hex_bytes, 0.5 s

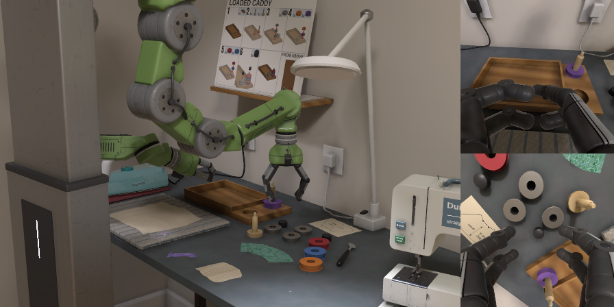R 152 561 1782, 0 100 0, -100 0 -2, 56, tips 19 -36 146, 18 36 146, -18 36 146, -18 -36 146. L -61 536 1928, 68 44 59, 65 0 -76, 0, tips 0 0 147, 18 -11 108, -18 -11 108, -18 11 108. Base. Camera 665, 0 24 97, 100 0 0

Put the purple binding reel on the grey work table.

2DC8A87197E480236C8BD800800800800800800800800800800800800800800800800800800FFF800800800800800800800800800800800800800800800
